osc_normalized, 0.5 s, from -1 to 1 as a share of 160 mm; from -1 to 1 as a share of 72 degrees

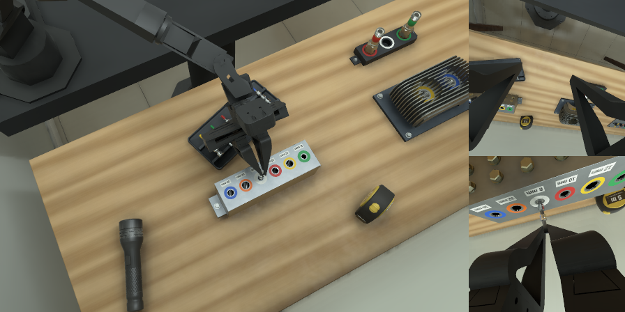R 570 -146 104, 79 0 -61, 1 100 1, 4. L 287 43 208, 1 2 -100, 0 100 2, 66. Camera 731 -288 747, -30 16 -94, 46 89 1

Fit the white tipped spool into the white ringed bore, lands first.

[-0.001, 0.000, -0.084, 0.002, 0.001, 0.002, 1.00, 0.000, 0.000, 0.000, 0.000, 0.000, 0.000, -1.00]
